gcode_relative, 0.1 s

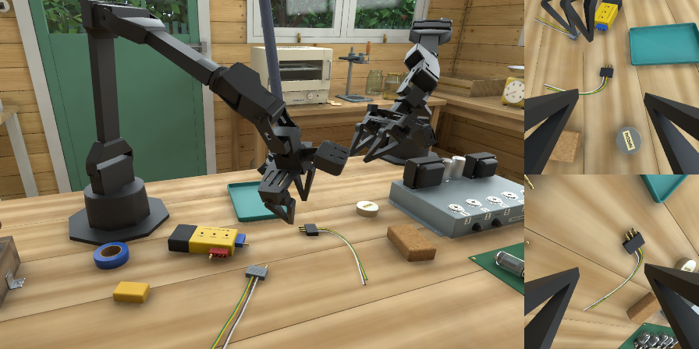R 336 -174 891, -2 34 -94, -53 79 30, 66. L 302 7 958, -8 -65 -76, -95 29 -14, 66. Camera 807 -508 1203, -81 44 -39, 47 88 1

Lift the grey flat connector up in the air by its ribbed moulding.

T1 G91 G1 X5.8 Y-12.2 Z4.2 A-0.3 B3.6 C-5.6 S65.3
T2 G91 G1 X2.3 Y-14.8 Z-8.9 A1.3 B1.1 C-0.8 S66.0
